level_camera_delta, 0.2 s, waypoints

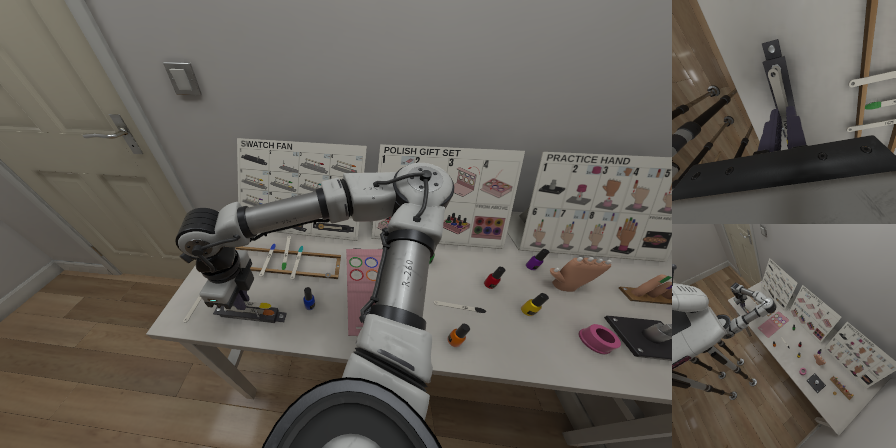R -218 482 267, 0 100 0, 11 0 99, 9. Base. Camera 545, 0 67 74, 100 0 0

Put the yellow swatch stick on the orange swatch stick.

R500505501500500500491 B500500500
